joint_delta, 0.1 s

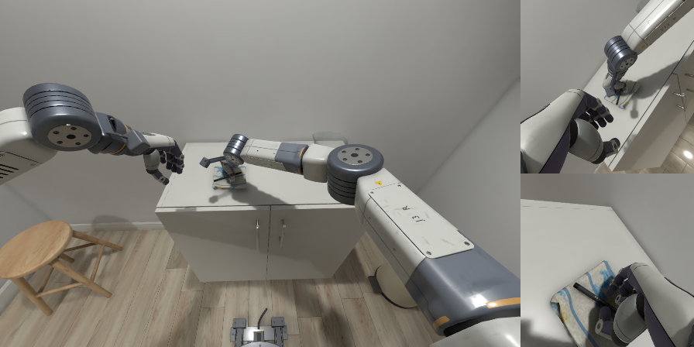R joints 84 -3 -102 54 -113 46 -138, 677 128 56, 0 0 -100, 89 46 0, 9, tips 17 30 106, 18 64 108, 6 44 73, -10 41 64, -22 40 57. L joints 85 68 -65 128 79 -77 38, 471 222 262, 0 -1 -100, -92 38 -1, 27, tips 15 -26 124, 21 -67 125, 4 -68 125, -12 -68 121, -28 -70 109. Torso joints 612. Base. Head 0 43. Camera 133 0 579, 73 0 -68, 0 -100 0

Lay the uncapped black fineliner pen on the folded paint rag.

R503512558520478547484499t500500500i500500500m500500501r500500501l500500501 L500500500500500500500501t500500500i500500500r500500500l500501501 B500500500 E500500
